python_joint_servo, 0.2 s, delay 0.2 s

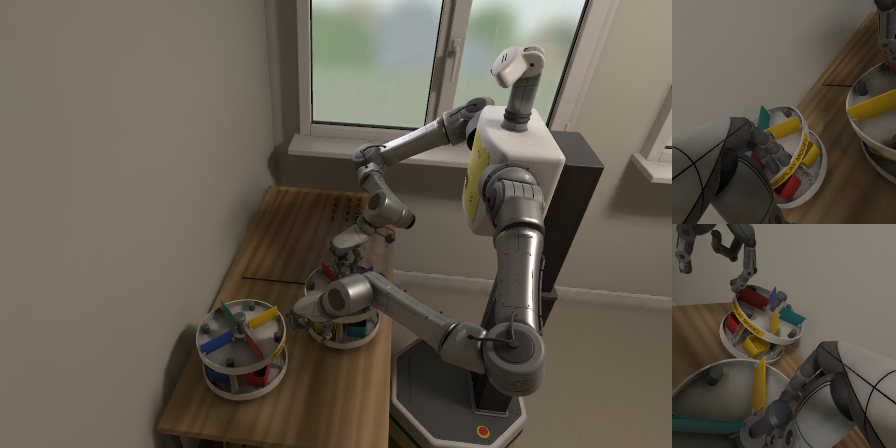R joints 63 12 -83 115 24 -96 90, 470 164 232, 1 -1 -100, 94 34 0, 16, tips 15 28 134, 17 72 135, 7 49 68, -11 46 60. L joints 6 78 -22 125 58 -49 22, 527 408 237, 0 0 -100, -91 42 0, 65, tips 12 -10 134, 25 -91 135, 7 -91 135, -11 -43 71. Torso joints 811. Base. Camera 394 1145 1129, 9 -80 -59, -99 -12 2
right.servo_j([1.103, 0.204, -1.443, 2.013, 0.421, -1.676, 1.573])
right.gripper.move(0.016)
right.move_thumb(0.015, 0.028, 0.134)
right.move_index(0.017, 0.072, 0.135)
right.move_middle(0.007, 0.049, 0.068)
right.move_ring(-0.011, 0.046, 0.060)
left.servo_j([0.108, 1.367, -0.388, 2.189, 1.010, -0.850, 0.379])
left.gripper.move(0.065)
left.move_thumb(0.012, -0.010, 0.134)
left.move_index(0.025, -0.091, 0.135)
left.move_middle(0.007, -0.091, 0.135)
left.move_ring(-0.011, -0.043, 0.071)
torso.move(0.811)
base.move(0.000, 0.000, 0.000)

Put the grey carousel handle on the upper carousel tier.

right.servo_j([1.089, 0.203, -1.457, 1.999, 0.402, -1.660, 1.573])
right.gripper.move(0.001)
right.move_thumb(0.013, 0.044, 0.130)
right.move_index(0.019, 0.055, 0.130)
right.move_ring(-0.011, 0.046, 0.061)
left.move_thumb(0.012, -0.011, 0.134)
